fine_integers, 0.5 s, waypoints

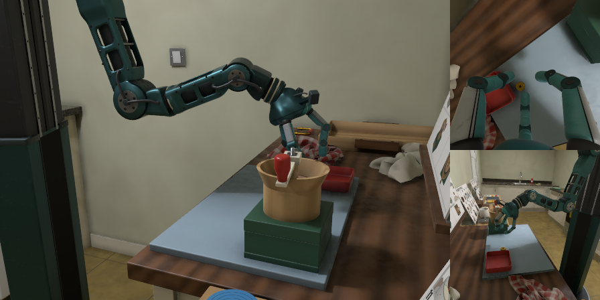R 577 -120 130, 39 -18 -90, -92 -7 -39, 43, tips 0 -30 152, 26 15 152, -26 15 153. Base. Camera 411 -966 380, -3 96 -27, 100 2 -2
57687,-11961,12970,-21091,20296,-6284,4294,0,-2976,15235,2561,1479,15201,-2596,1499,15259,0,0,0

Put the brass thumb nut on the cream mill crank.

59238,-7172,6950,-23651,20715,-14,4288,0,-2952,15187,2571,1442,15206,-2633,1562,15270,9,0,-5
